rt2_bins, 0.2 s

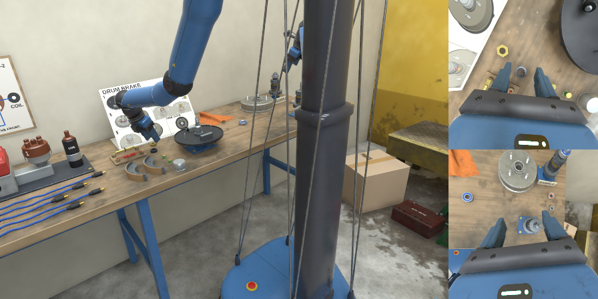R 397 -443 275, 55 -16 -82, 16 -94 29, 75. L 570 268 68, 12 -40 -91, -96 -29 0, 49. Base. Camera -630 731 569, 74 -52 -43, -61 -79 -8

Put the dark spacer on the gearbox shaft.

0 128 128 128 128 128 128 51 128 128 125 128 128 128 123 128 128 128
